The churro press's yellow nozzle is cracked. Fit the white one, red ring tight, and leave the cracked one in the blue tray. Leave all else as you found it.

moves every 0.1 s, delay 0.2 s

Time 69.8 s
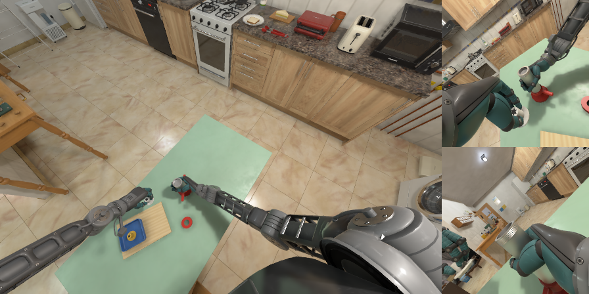C564 R439703291407520468468500595000t516541621i522559622m504549622r488556618e553645243 L419683271500600500451500413014t516470625i525442626m506439626r490457556e386565198

L507489504e500494501
L510490505e501495502
Re502502501 L509490504e493529468
L511492505e492551454
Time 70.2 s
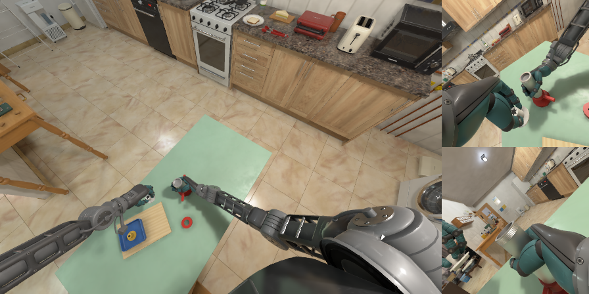C564 R439704291407520468468500595000t516541621i522559622m504549622r488557619e553645243 L421679272501600500451500413014t516470625i525442626m506439626r490457556e386562199

L504493505e496557452
L504493507500498501500e502547467
L508494508500499500500e506539481
L511494509e507533487
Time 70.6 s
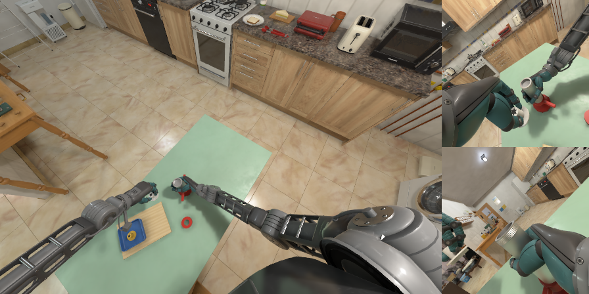C564 R439704291407520468468500595000t516541621i522559622m504549622r488557619e554645244 L426675275500600500451500413014t516470625i525442626m506439626r490457556e384576186

L512494509e509532492
Ri499491497m501496499r501496499 L514495510e511534494
L520497513e517543498
L525499517500499500500e523549503
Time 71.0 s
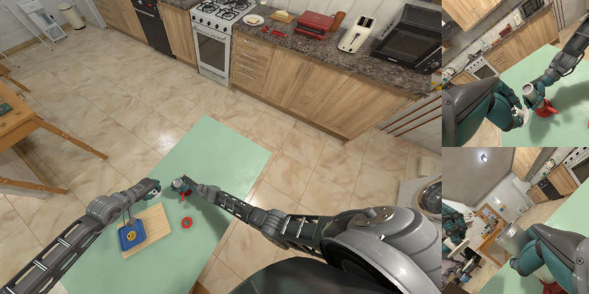C564 R439704291407520468468500595000t516541621i522559622m504549622r488557619e554645243 L431673278500600500452500412014t516470625i525442626m506439626r490457556e387591180

L528500519e528549508
Rm500494497 L531500522e532547514
L533502523e535543518
L526507517e531534513
